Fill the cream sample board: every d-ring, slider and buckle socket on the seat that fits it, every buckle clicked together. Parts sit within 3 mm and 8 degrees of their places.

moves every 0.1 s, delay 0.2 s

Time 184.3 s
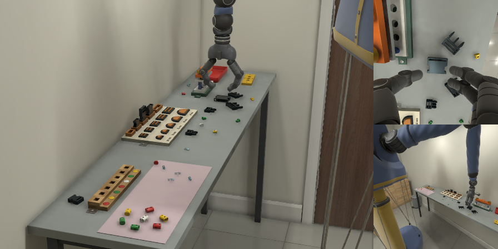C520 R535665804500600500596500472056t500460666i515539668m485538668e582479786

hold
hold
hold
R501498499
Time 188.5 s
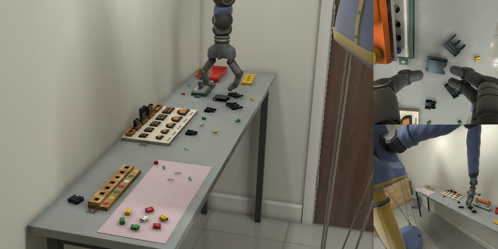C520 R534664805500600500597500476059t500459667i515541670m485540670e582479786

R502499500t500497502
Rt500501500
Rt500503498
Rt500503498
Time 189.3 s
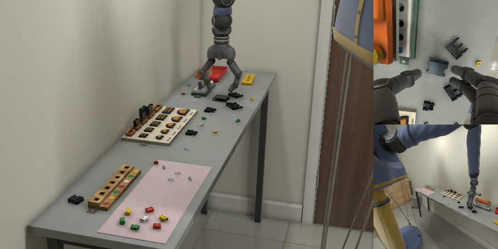C520 R534666806500600500598500481064t500456671i515543673m485543673e582480786

R504514501501500500500
R503508500t500501498i500498498m500498498
R501506498t500503499i500498500m500498500
R501506498t500501498i500499498m500499498
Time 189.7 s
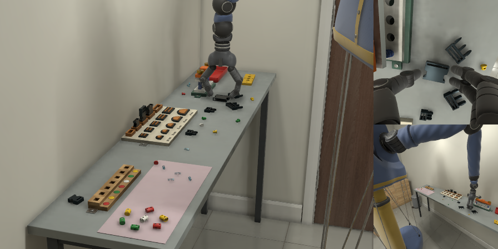C520 R535673807500600500598500481065t500456671i515543673m485543673e584487788

R502504499
Rt500499500
hold
Rt500501499i500498496m500498496
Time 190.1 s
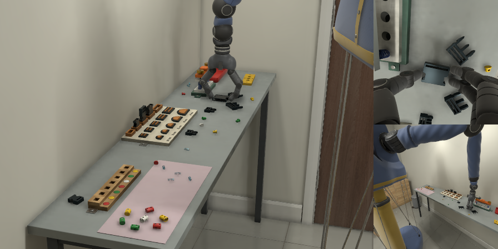C520 R535675807500600500598500481061t500457669i515541671m485541671e586491788

R502499499500500500500t500506493i500490489m500490489
Rt500505493i500495493m500495493
Rt500503496m500496494
Rt500497504m500502500
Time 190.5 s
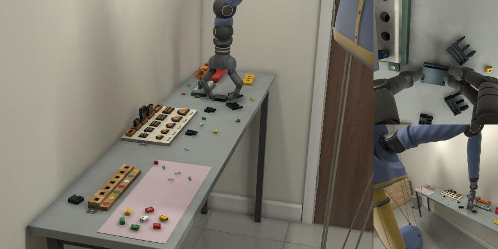C520 R535676807500600500598500481053t500460665i515536664m485535664e586492788

Rt500499505i500498500m500499500
Rt500504503i500496499m500498500
Rt500509496i500493495m500494496
hold
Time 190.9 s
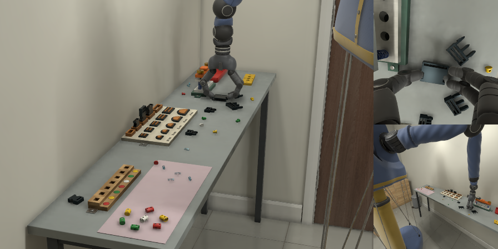C520 R535676807500600500598500481053t500460667i515535663m485535662e586492788

R501496499t500506495i500493496m500495497
Rt500504495i500494498
R502495499t500505496m500496499
Ri500494499m500496499
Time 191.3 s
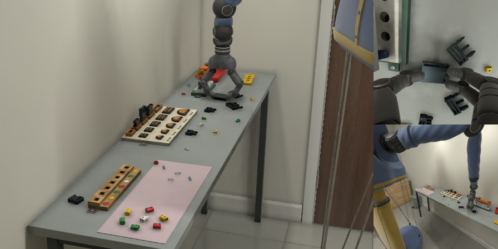C520 R535675807500600500598500481045t500464663i515533660m485531659e586491788

R501496499t500505498i500494499m500495499
R501495498
R501493498
R500490498
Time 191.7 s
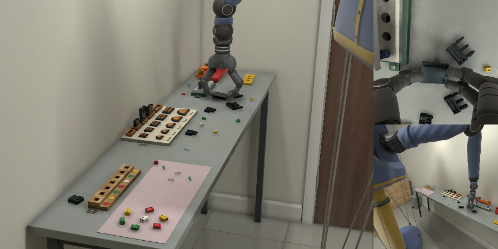C520 R535675807500600500598500481044t500464661i515532661m485530660e586491788

R499483498
R497477496
R498479496i500493498m500495498
R500485498
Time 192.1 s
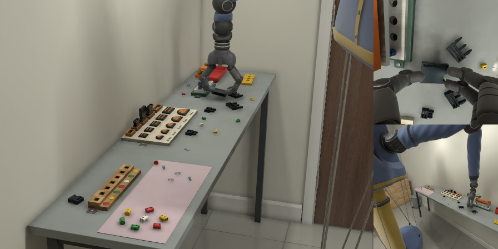C520 R534670807500600501598500481044t500464661i515532661m485530660e584486787

R501492499
hold
Rm500494497
hold
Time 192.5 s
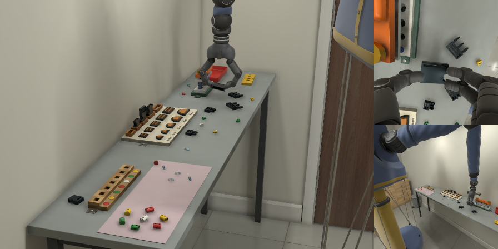C520 R534665806500600500598500481044t500464661i515532661m485530660e582480786

hold
R502498497500498500500
R504498496500494500500
R508500493500485501500
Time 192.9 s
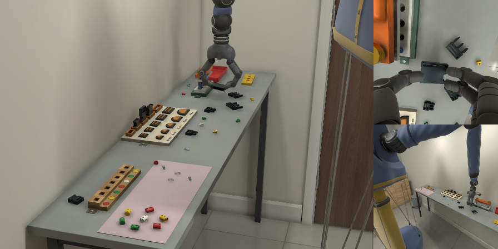C520 R534665806500600500598500482044t500464661i515532661m485530659e582480786

R511502489500475501500
R512506487500472501500e486502496
R512510488500474501500e489509498
R509512492500482501500e501516503
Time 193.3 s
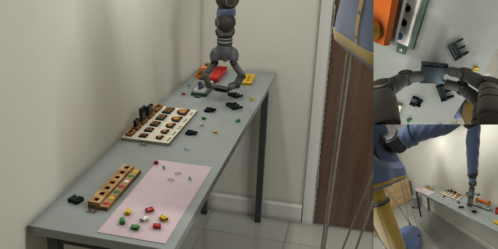C520 R537666803499600500600501510044t500464661i515532661m485529659e580478785

R505509496500491501500e510518506
R503504499500497500500e510514505
R502500499
hold
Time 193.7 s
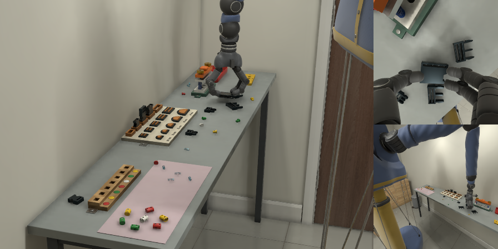C520 R540672800498600500595502532044t500464661i515532661m485529659e578481785

hold
R501501499
R501505499
R501506499501499501500e510516505
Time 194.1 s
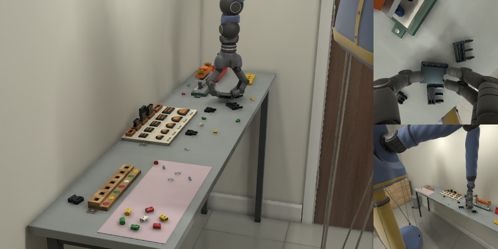C520 R540672800499600500595501532044t500464661i515532661m485529659e579482785

R501505500e514517506
R501502499t500505499i500494497e512514505
hold
hold
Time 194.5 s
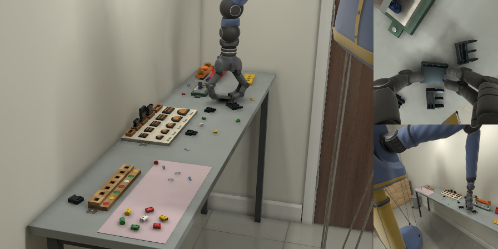C520 R540675800498600501594502533044t500464661i515532661m485529659e582486787

hold
Rt500504499i500495498m500496498
Rt500501499i500498499m500499499
Rt500499501i500501500m500501500
Rt500499502i500503500m500502500
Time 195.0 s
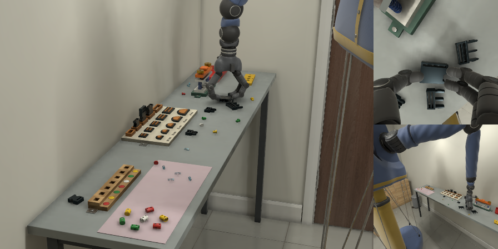C520 R540675800498600501594502533045t500463661i515531660m485529659e583486787

Rt500497506i500504501m500504500
Rt500496507i500505503m500505503
Rt500492507i500506506m500507507
Rt500497502m500506507
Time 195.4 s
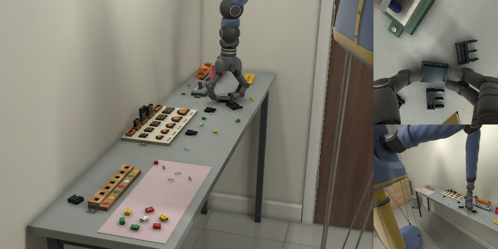C520 R540675800498600501594502533050t500461665i515534661m485532659e583486787

Rt500502497
Rt500503495i500500501
R501497499t500503496
R501491499500502500500
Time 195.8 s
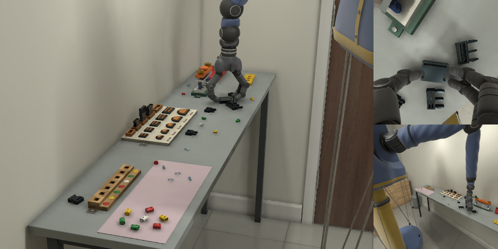C520 R540675800498600501594502533059t500458668i515540666m485539666e583486787

R501485498500506500500t500500501
R500480497501516501500t500500501
R501479496501527501500t500499501i500500501m500501501
R501485496502537501500
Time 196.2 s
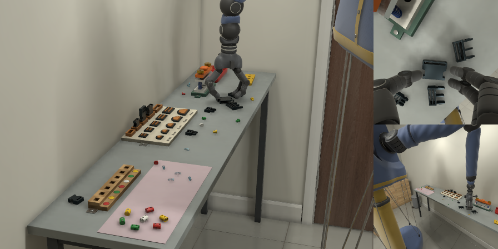C520 R540671800498600501597502525057t500460665i515539666m485539666e582483786

R502493496502544502500
R502496495502547503500e518512506
R501496495502548503500e516510505
R501495495502548503500e513509504
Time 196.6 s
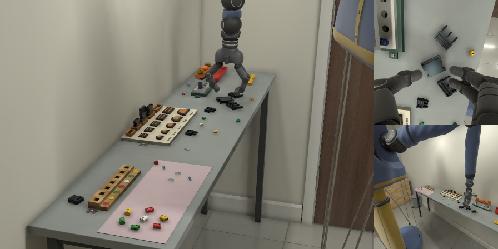C520 R540667799497600505594505466058t500459666i515539667m485540667e587479787

R500495495502547504500
R501495496502546505500
R501495495502546505500
R502496496501545505500
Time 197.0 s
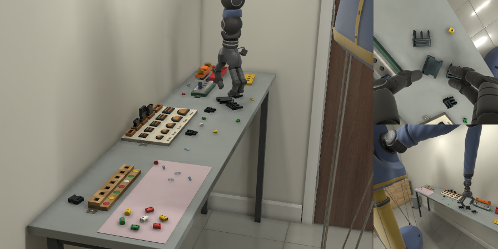C520 R540665797496599510547510412058t500459666i515539667m485540667e592480789

R501496496501545506500
R501496495502545507500
R500495495502545507500
R502495496501545508500
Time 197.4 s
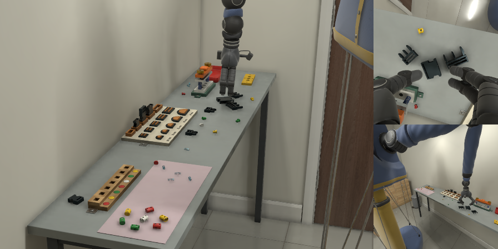C520 R541664796496599514478513403058t500459666i515539667m485540667e597482790

R501495496501544508500
R501497496501541508500
R501499496501535507500
R502502497501524505500
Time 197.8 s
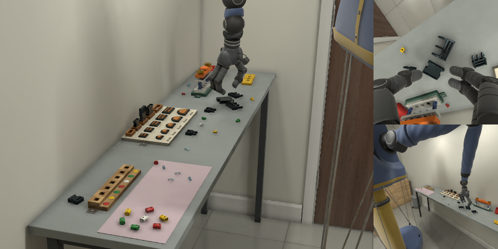C520 R541662794495598518421507440058t500459666i515539667m485540667e599483790

R501505498500512503500
R501505499500505501500
hold
R501499499
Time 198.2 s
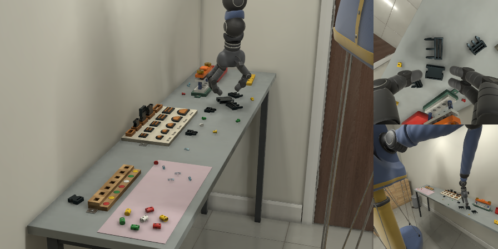C520 R541665794495598520406502467058t500459666i515539667m485540667e601486791

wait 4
R501499500
hold
hold
R501499499
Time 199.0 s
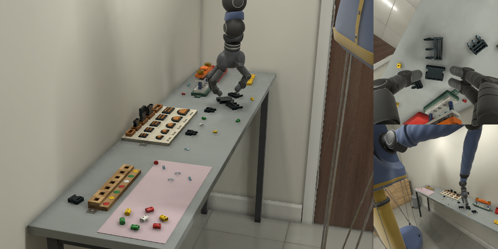C520 R541665794495598520405502467058t500459666i515539667m485540667e601487791

R501503500
R502508500
R503515500500499500500
R502519501
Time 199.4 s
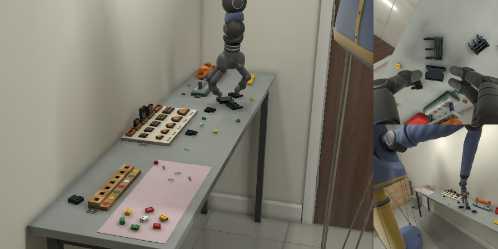C520 R541667794495598520406502467058t500459666i515539667m485540667e602488791

R502516500
R501509499t500502498i500499498m500498498
R501505499t500503498i500498499m500497499
R501502500t500502497i500497495m500496495
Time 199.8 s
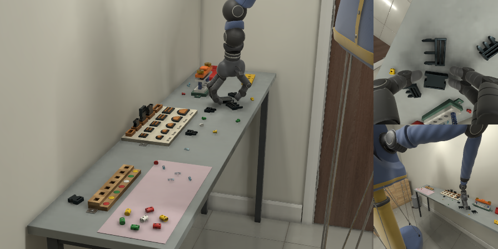C520 R541674795495598520406502466058t500459666i515539667m485540667e603496792

Rt500504494i500495494m500495494
R501500500
Ri500496497m500501499
Rt500500501i500501500m500501500
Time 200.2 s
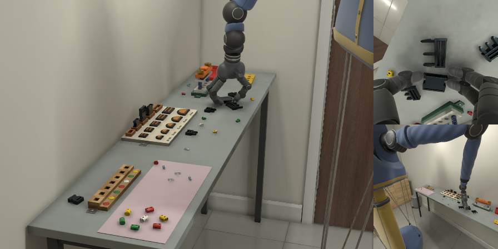C520 R541676795495598520406502467049t500463661i515535662m485535662e604498792

Rt500501503i500498499m500497499
Rt500501502m500496498
R501497499t500502500i500497499
R501497499t500503499m500496499
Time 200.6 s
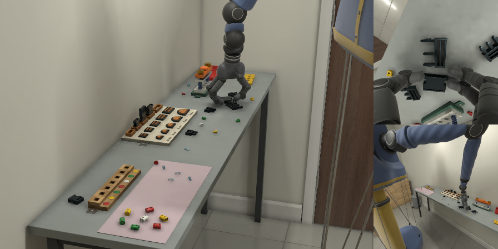C520 R541676795495598520406502467047t500464661i515533660m485534661e604499792

R501497499t500504498i500498500m500495499
R501497499i500498500
R501496499t500505497
Rt500505497i500498499m500494498
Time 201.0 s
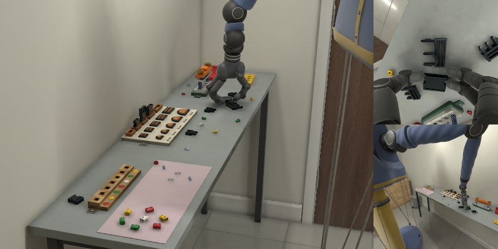C520 R541675795495598520406502467046t500464661i515530659m485534661e604498792

R501497499498500500500t500506497i500498499m500493497
R501496499495500499500m500492497
R501493500489500497500i500498500m500491497
R500491499482501496500
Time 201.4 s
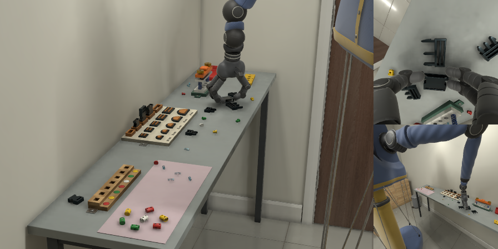C520 R541675795495598518406501466045t500465660i515528658m485535661e604497792

R498490499480506496500t500507497i500498500m500490497
R496490499481511497500
R495491499481517498500
R494491500481522499500
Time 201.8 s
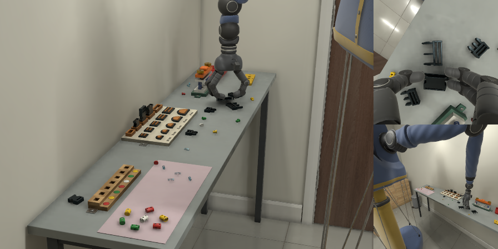C520 R541671794501600493404499472044t500465660i515526658m485535661e603495792

R495491502477525501500
R497491504473525504500
R500493507474521506500
R501494508478517507500
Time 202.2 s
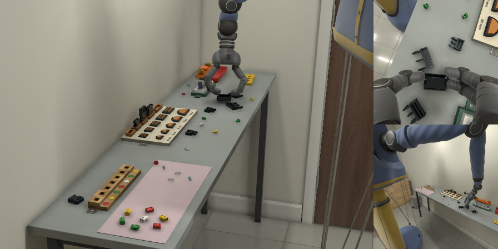C520 R538668794494592462400496506043t500465660i515526658m485536661e604497792

R502495509480515508500
R503496508480511508500t500507497m500489496
R504497508481507509500
R505495506485504508500
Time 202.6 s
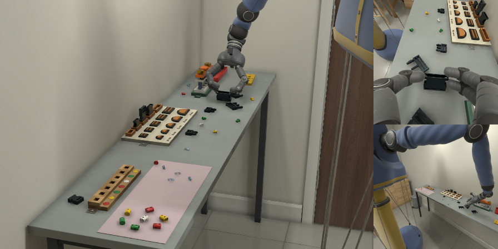C520 R537665797474574438406494532043t500465660i515526658m485536661e606503792

R506491503490502506500
R503487501494501504500
R502484500
R501485499
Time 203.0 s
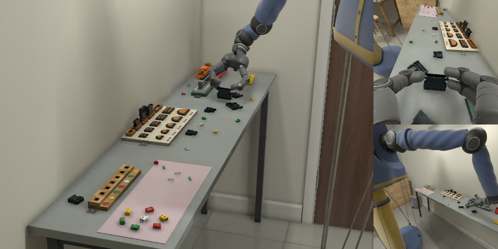C520 R538662800465558426408493538043t500465660i515526658m485536661e610517792

R501489499
hold
R501497499
R501498499
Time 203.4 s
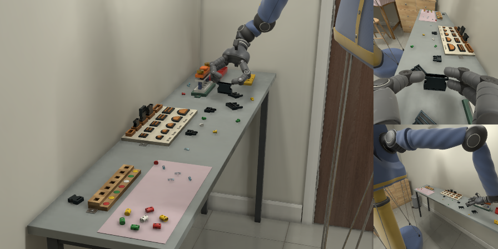C520 R539657800465556425408492538043t500465660i515526658m485536661e610515792

hold
hold
R499497496501503500500
R495496492502507499500
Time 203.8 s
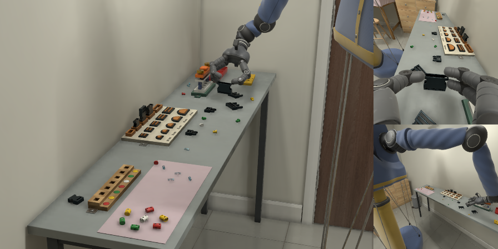C520 R539657800464556425408492538043t500465660i515526658m485536661e611515792

R487494483503515498500
R480492475504523498500
R477490471504527498500
R476490469504529499500
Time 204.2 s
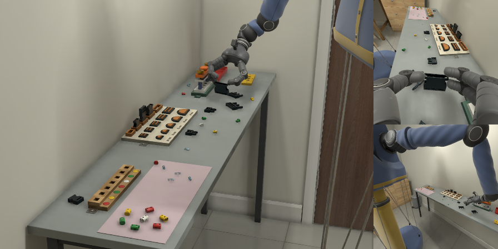C520 R534656795454559434415493553043t500465660i515526658m485536661e608508792

R475491468503530501500
R474491468502530502500
R473491466501531503500
R471491465500533505500
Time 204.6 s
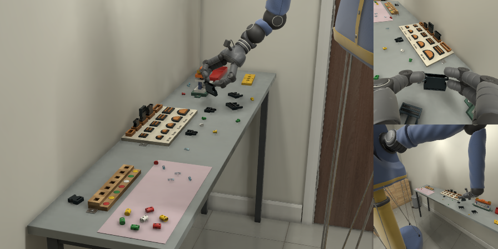C520 R522653782431562463446490584043t500465660i515526658m485536661e602493792

R470492465500532507500
R466493466500530508500
R463496468499529509500
R460500477499524509500
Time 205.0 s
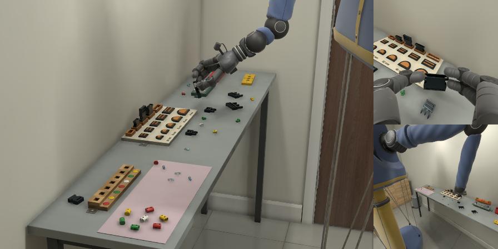C520 R508650768417556501493488599043t500465660i515526658m485536661e604495792

R456504487500517507500m500488495
R457507498500509504500
R462509505500504502500
R466509509
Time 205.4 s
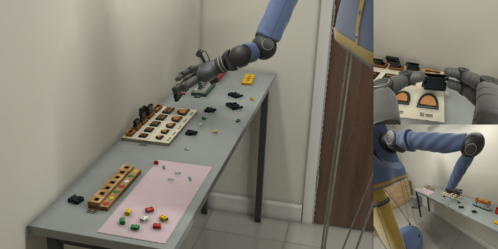C520 R489651761416547527525491596043t500465660i515526658m485536661e611522791

R470508509
R479506506
R489502503
R496499501
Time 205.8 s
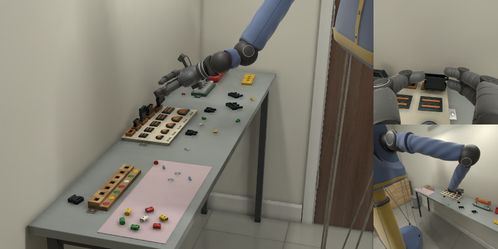C520 R475655765416546529528491596043t500465660i515526658m485535661e610535788

hold
R501499499
hold
hold
R500500498500499498500
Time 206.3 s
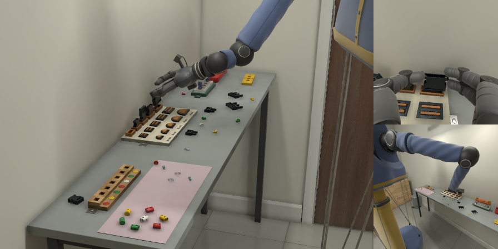C520 R472656766416546528527491596043t500465660i515526658m485535661e610537788

R499502498499499497500
R498502498498500496500
R499502498498500496500
R500502499499500497500
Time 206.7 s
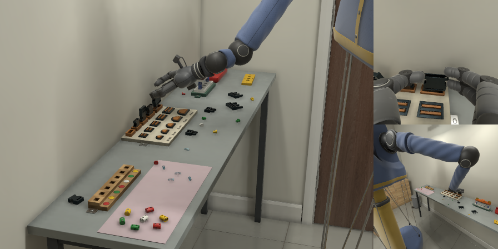C520 R472657765417548527526491596043t500465660i515526658m485535661e610537788

R500502499
R498501499
R497500498500500502500
R502501497502499509500
